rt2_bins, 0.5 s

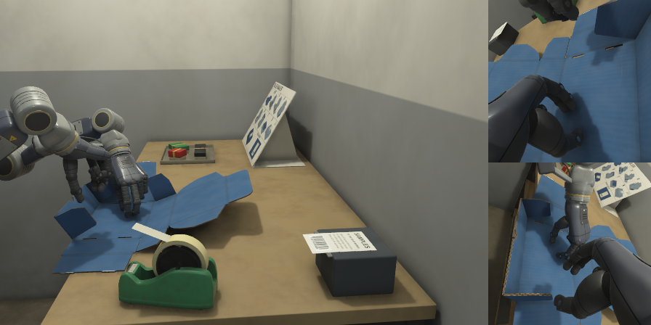R 506 -105 115, 4 8 -100, 44 89 9, 40, tips 16 19 125, 23 74 126, 6 75 125, -10 40 66, -21 39 59. L 556 26 16, 1 -1 -100, -53 85 -1, 32, tips 16 -24 123, 23 -69 125, 6 -74 124, -10 -41 64, -21 -39 58. Base. Camera 768 -1007 422, 8 96 -27, 100 -9 -1

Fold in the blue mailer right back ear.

0 156 111 124 118 139 84 148 128 128 128 128 128 128 128 128 128 128 128 128 128 128 128 128 128 128 128 128 128 155 128 128 128 128 128 128 128 128 128 128 128 128 128 128 128 128 128 128
